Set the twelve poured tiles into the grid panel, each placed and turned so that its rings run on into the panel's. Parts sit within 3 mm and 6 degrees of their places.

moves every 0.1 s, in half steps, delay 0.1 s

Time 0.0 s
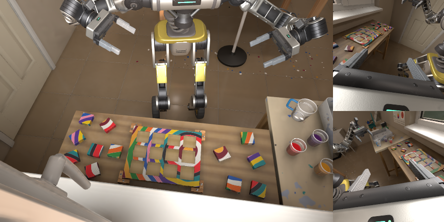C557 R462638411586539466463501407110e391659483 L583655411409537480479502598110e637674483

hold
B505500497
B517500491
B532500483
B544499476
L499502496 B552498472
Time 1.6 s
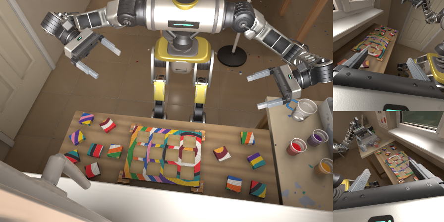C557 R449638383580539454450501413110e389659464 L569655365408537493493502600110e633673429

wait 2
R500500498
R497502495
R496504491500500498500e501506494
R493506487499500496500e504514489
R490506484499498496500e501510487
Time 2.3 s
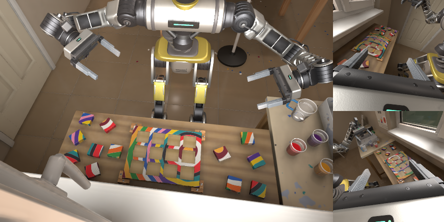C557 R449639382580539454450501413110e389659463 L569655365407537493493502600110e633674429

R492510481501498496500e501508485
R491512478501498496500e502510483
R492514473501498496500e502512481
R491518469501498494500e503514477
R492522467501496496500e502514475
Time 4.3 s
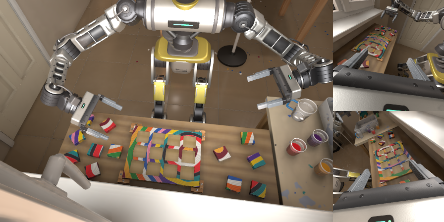C557 R452673345585548478472506404110e394661427 L569655365408537493493502600110e633674429

R493536479502494518500e504474472
R490532482500494518500e504474474
R486528483500494518500e505476476
R484526483500496516500e504478481
R484522485502498516500e504478483
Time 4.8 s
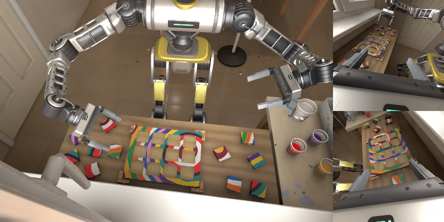C557 R449683340577562484478503402110e395654419 L569655365408537493493502600110e633674429

R483516489501498514500e503480487
R484512491501498512500e502484491
R486510493500498508500e502486491
R491506496499498506500
R493504497
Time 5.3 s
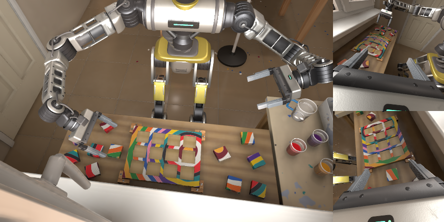C557 R445687337569571486480501402110e396649415 L569655365408537493493502600110e633673429

R498502498500500502500
hold
hold
hold
hold
R500520500500500500460
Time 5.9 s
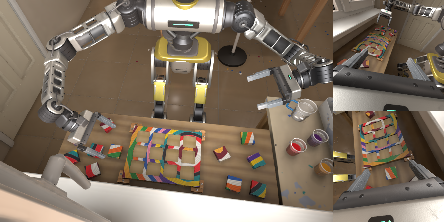C557 R444687336568572487480500402110e396649415 L569655365408537493493502600110e633673429

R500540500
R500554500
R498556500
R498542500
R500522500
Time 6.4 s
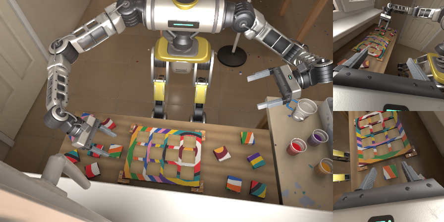C557 R444698336568572487481500402070e397653415 L569655365408537493493502600110e633673429

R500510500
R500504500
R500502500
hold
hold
